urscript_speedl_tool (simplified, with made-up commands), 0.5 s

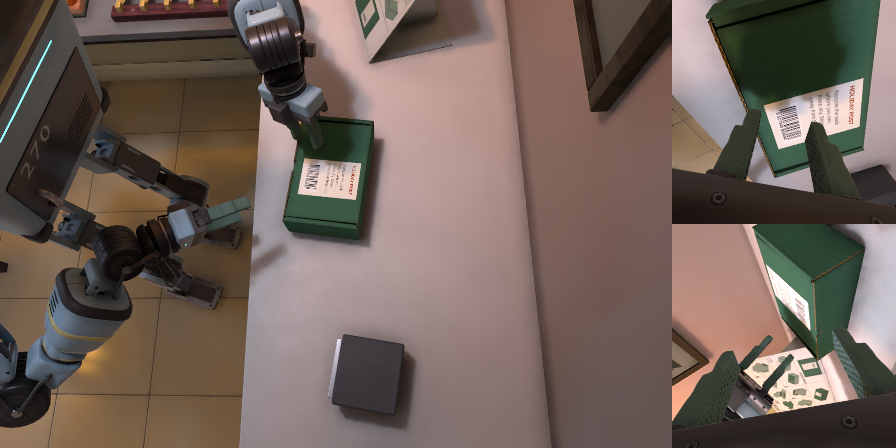R -250 855 303, 82 36 45, -42 91 5, 80. L -131 867 450, 12 95 -27, 81 -25 -53, 39. Base. Camera 1005, -8 95 30, 100 9 0

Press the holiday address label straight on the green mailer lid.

right: speedl(in_tool([0.000, 0.000, 0.000, 0.00, 0.00, 0.00]), a=5)
right: rq_move(70)
left: speedl(in_tool([0.172, -0.065, -0.118, -0.01, -0.01, 0.00]), a=5)
left: rq_move(70)
set_base([0.000, 0.000, 0.000])
